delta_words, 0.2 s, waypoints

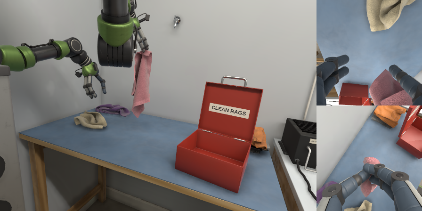R -67 -29 953, 50 86 12, 21 1 -98, 0, tips 0 -7 145, 12 -2 143, -12 6 146. L -278 197 923, 37 93 -7, 34 -6 94, 70, tips 0 44 145, 12 -43 147, -12 -44 147. Base. Camera 397, 2 25 97, 100 -7 0

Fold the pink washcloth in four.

R right 0t500523486i500489494m500480490 L right 0 close 1t500501500i500500500m500500500 B500500500
